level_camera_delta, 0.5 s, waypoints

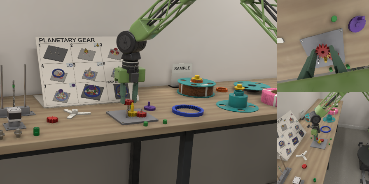R -12 472 1637, 0 100 0, 89 0 46, 38. Base. Camera 521, 1 25 97, 100 -6 0

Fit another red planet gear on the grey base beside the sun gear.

R500507500500500500462 B500499500
